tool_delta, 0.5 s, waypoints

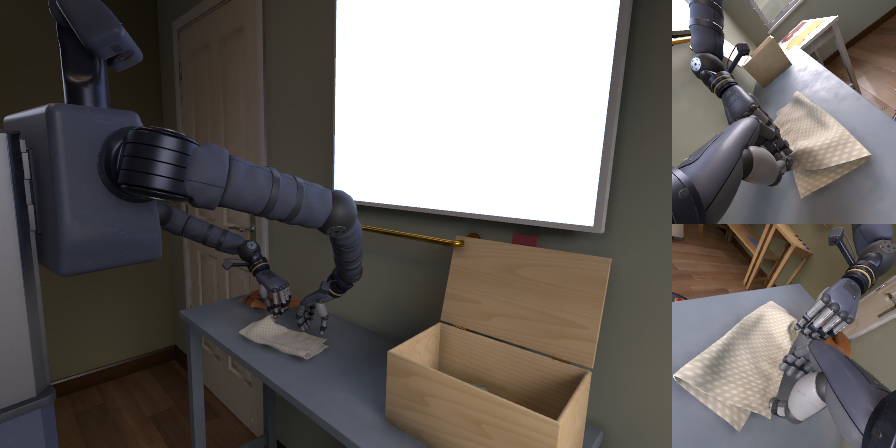R -63 477 1059, -3 100 1, -87 -3 49, 43, tips 15 18 124, 21 76 125, 4 76 125, -13 77 122, -28 79 110. L -183 457 1120, 14 98 -11, -75 18 64, 0, tips 16 -44 122, 21 -57 125, 4 -52 123, -13 -51 122, -28 -53 109. Camera 506, 0 15 99, 100 -1 0

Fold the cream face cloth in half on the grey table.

R499501503501499500507t500496500i500503500m500504500r500503500l500504500 L500499502507500500501t501488495i498510497m500500500r500499500l500500500
